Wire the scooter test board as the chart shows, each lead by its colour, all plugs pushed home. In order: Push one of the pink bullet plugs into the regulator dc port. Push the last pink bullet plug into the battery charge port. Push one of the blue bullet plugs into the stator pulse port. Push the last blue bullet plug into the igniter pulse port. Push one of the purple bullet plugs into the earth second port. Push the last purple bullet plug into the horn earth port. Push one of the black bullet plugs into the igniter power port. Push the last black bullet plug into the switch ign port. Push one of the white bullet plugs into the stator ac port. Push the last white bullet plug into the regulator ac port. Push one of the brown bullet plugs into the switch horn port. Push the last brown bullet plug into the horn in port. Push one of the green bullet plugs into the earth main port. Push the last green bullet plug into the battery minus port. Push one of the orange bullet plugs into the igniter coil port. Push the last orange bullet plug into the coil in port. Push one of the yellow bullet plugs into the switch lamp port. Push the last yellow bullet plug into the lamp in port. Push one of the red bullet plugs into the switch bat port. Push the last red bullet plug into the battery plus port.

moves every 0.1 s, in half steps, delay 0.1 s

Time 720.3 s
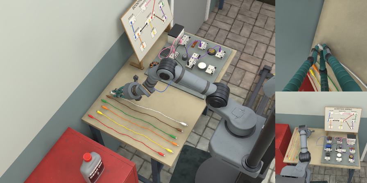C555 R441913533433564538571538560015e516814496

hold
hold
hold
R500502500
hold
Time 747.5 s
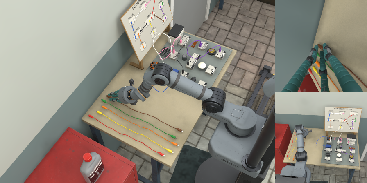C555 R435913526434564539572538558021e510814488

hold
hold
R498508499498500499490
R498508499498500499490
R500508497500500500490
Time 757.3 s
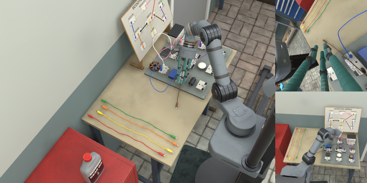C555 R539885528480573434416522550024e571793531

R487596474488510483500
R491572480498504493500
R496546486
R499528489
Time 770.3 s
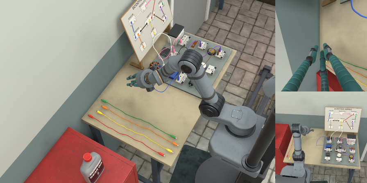C555 R466877527443569544582549530024e538781477

R411580457518476497500
R420580466511484499500
R430576472507490501500
R450562485
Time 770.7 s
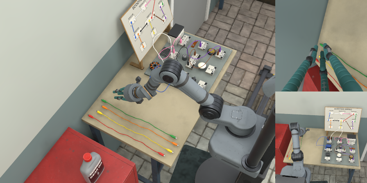C555 R445893516436565541575540553024e518796476

R468546498
R485530506500500500500
R495518509
R499508507
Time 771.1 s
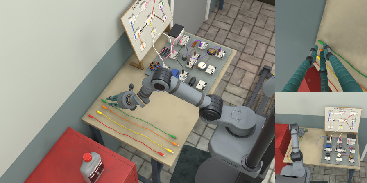C555 R435906513435564540573538557024e509806475

R500504503
hold
hold
R488506508
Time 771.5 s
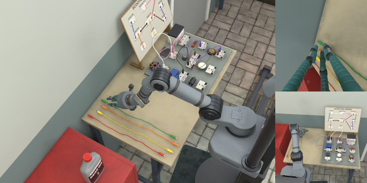C555 R434907514435564540573539557024e509807476

R475512516
R469518519501502498500
R472522519
R480520512
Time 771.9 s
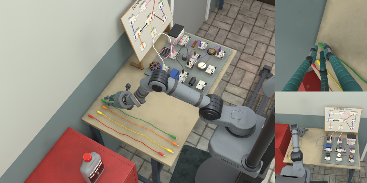C555 R429910517435564541574538556024e507811477

R491514508
R497508503
R500508500500500500497
R500508500
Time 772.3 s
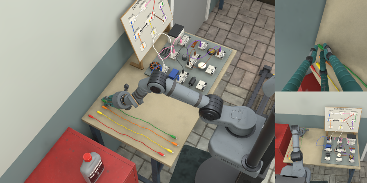C555 R427913519436564541574538556024e505816478

R500510500
hold
hold
R500508503498500499490
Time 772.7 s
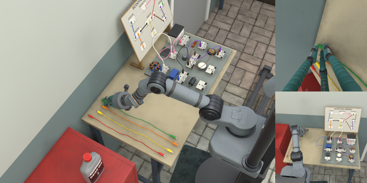C555 R427913518435564541573538556020e505816478

R500510503498500499490
R500508503498502499491
hold
hold
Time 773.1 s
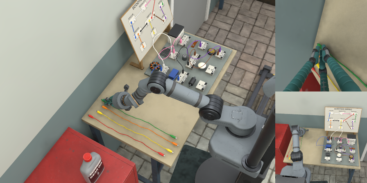C555 R427914518435564541574539556010e505816478

hold
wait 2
R500490503
R505472504
R523444503
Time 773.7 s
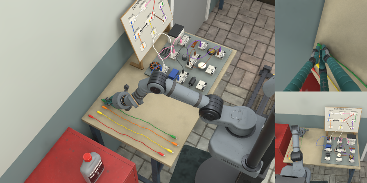C555 R427913519436565541574538555010e505816478

R550424505499502502500
R576414510493506505500
R597418514487510507500
R609424518481516508500
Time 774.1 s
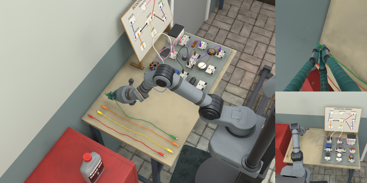C555 R437898520435564541574541553010e514800478

R613430516477520510500
R611432515472524513500
R613434516467528515500
R611436518463530517500
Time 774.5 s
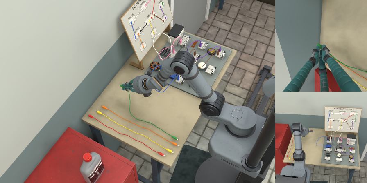C555 R461882523436565540576555534009e536782481

R610436517462532518500
R610436517462534518500
R611438515461534517500
R611438515461534517500
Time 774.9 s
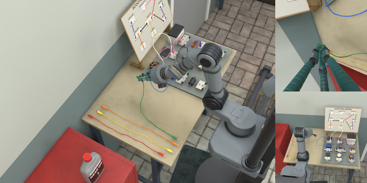C555 R485867526436567538572570499009e565772479

R608438515462534516500
R594446511466528514500
R581452508470524512500
R575458509471524510500
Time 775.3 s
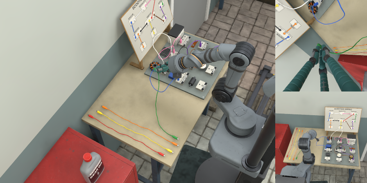C555 R506855529437568536560573467009e599772479

R583456518470526512500
R594456527466530514500
R600464545465532515500
R598476563463534517500e551490510
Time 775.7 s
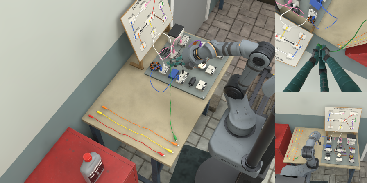C555 R527845534438571533541566437009e620773478

R584496583462534516500
R575514599462536516500
R560526607465536515500
R550536610466536514500
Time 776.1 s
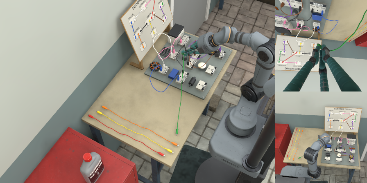C555 R546843551437572529515548413009e624771484

R547540610464538512500
R547542610464538512500
R545542610464538512500
R546542609466540511500
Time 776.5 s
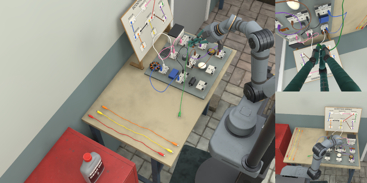C555 R557852575438574526486521403009e620775504

R546540609468540511500
R543540609468538511500
R546546609471534510500
R549552609475530508500
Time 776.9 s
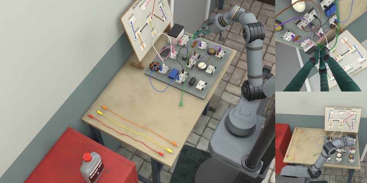C555 R568861599438575523458493410009e619786526

R554562602481526505500
R558572590485520503500
R551586567490516502500
R543596545496512502500
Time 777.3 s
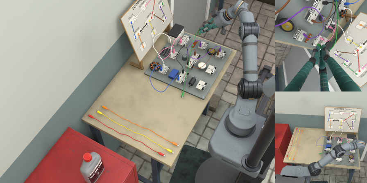C555 R580874620438576521443475422009e622807547

R527580524500506500500
R510556510
R499536504501502498500
R499524502
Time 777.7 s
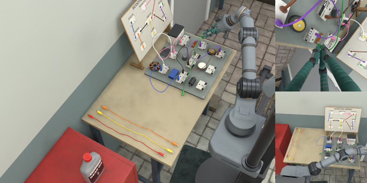C555 R587892626438576521440472425009e626821553

R500512500
hold
hold
hold
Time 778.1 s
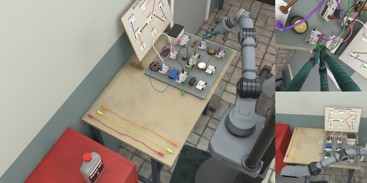C555 R587895626439576522439473426009e626822554

R500510500496500502500
R500518500493500505500
R502520501495500503500
R502516501
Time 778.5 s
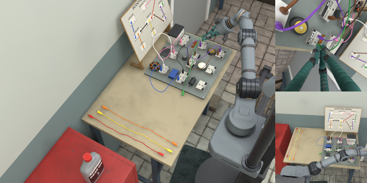C555 R587896626438576521439471426009e626826555

R500514500
R498512499500500500495
R500512500500500500495
R500514500500500500495
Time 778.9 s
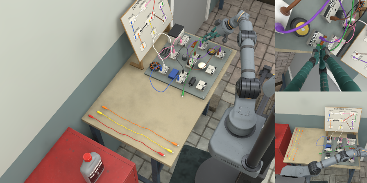C555 R587900626437575519440469427009e626829556

R503520500
R503526500
R503528500
R503530500
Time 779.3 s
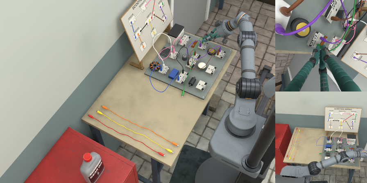C555 R587901626436574520440468427008e626830556

hold
R503520500
R501510498
R501502498
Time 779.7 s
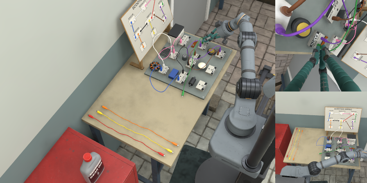C555 R587902626436574520440468426008e627831556

R501500498
hold
R501500498
hold
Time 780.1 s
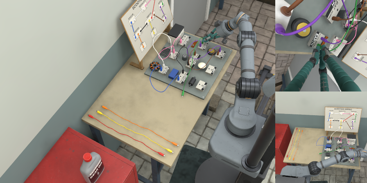C555 R587902626437575519440469427008e626830556

R501500498500500500510
hold
hold
hold
hold
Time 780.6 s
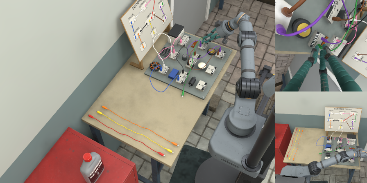C555 R587902626437575520440469427018e626830556

hold
hold
R508490499
R518474494
R525446484497500500500
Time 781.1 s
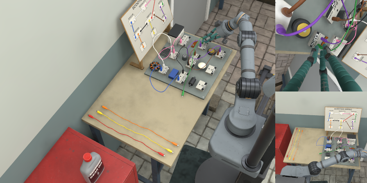C555 R587901626437575519440469427018e626829555

R524418476494502501500
R506396467486508499500
R485388455474514494500
R464408433462522493500
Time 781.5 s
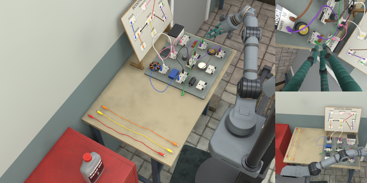C555 R592888622438576519438467429018e629816551

R452434413453530491500
R447458401450532485500e451432456
R442476397449534484500
R442488394450536483500
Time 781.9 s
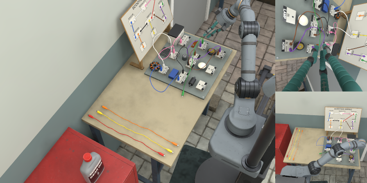C555 R583869604447584506422453458018e619798542

R440494396452538480500
R439498394455538476500
R440498396456538475500
R442502397457540473500
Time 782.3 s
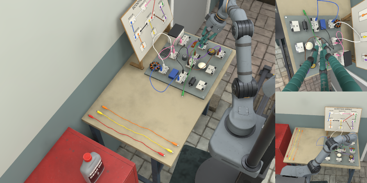C555 R570867582458590490409458499018e607788532

R441508398460540470500
R441520398462540467500
R443536405464540466500
R452562423466540465500
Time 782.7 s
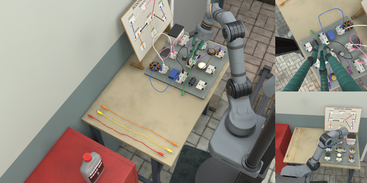C555 R558869560472593474409483537018e594783525

R462586439471538466500
R472604455479530472500
R481610469486522479500
R489596476493514487500
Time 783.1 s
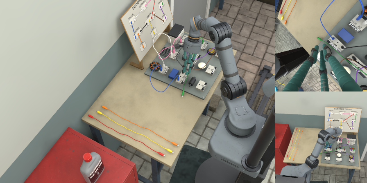C555 R549886546486591460422515561018e580789529

R492572481
R496544486501502498500
R498526490
R498512496
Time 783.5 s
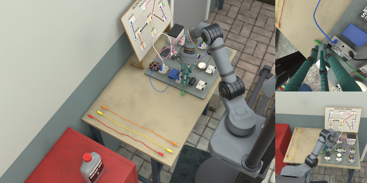C555 R547903541489590457427523565018e573796535

hold
hold
R499502494495496496500
R496506489492494491500
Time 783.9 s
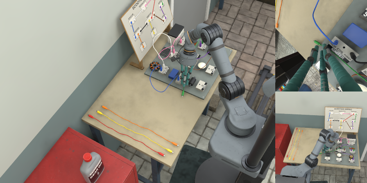C555 R546904541489590458427522565018e573796535

R494508488490494484500
R494508488488494480500
R496508489485492480500
R496510489485492480500
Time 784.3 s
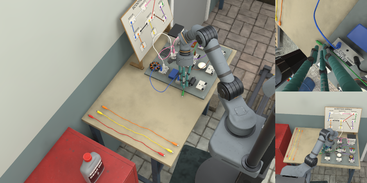C555 R546906538499587452427533561018e566802537

R496512489487494482500
R493512489490494484500
R496510492493496489500
R498508493
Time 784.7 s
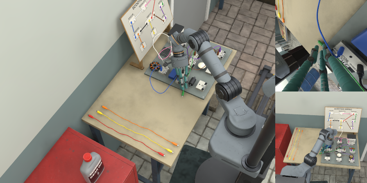C555 R545908536515580442431550552018e558812539

R501508496
R499508494
R499508494
R499510494
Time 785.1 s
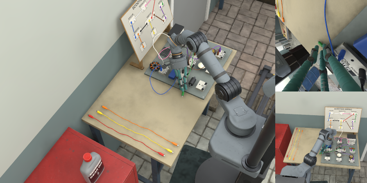C555 R544909535517579442431552551018e556814539

R500510497
R500508500498500499497
R500508500
R500508500
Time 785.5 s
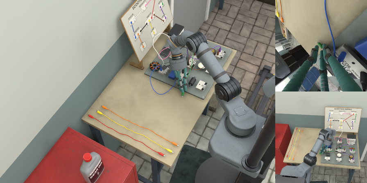C555 R544911534517579442431552551018e556814539

hold
hold
R502504501500500500494
R502506501
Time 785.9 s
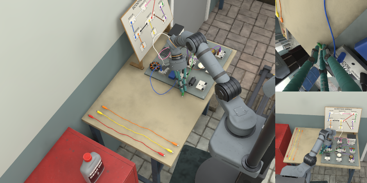C555 R544911534517579442431552551015e556815539

hold
hold
hold
hold
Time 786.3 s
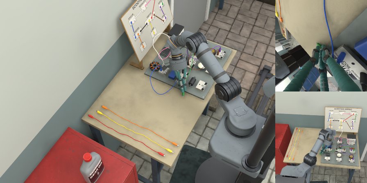C555 R544912534517580442431552551009e556815539

R499500502500500500500
hold
R500502500
hold
R500500500500500500500
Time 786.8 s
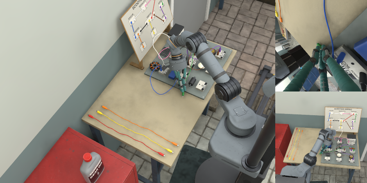C555 R544912534517580442431552551009e556814539

hold
hold
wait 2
R501504498497500500511
R501506498496500499500
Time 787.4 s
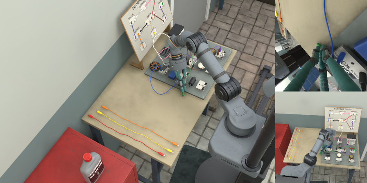C555 R544912534517580443431551551009e556814539

R500506497
R501506496498500499495
hold
hold
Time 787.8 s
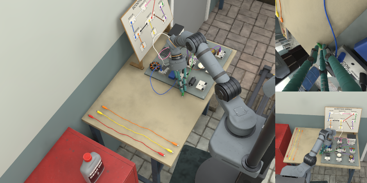C555 R544911534517579442431552551018e555815539

hold
hold
hold
R500500500500500500500
hold
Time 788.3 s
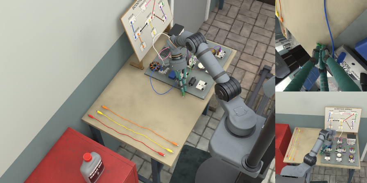C555 R544912534518579442432553550009e555815540

hold
hold
R500502500500500500509
hold
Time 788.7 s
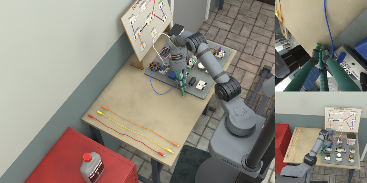C555 R544912534518579442431552551008e555815539

hold
hold
R502500501
R502494504497500500500
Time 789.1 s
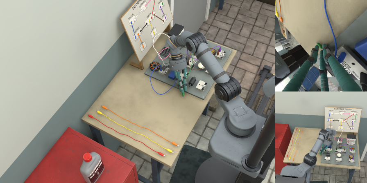C555 R544911534518580442431552551017e555815539

R503486513
R506478525
R508474535
R509480530
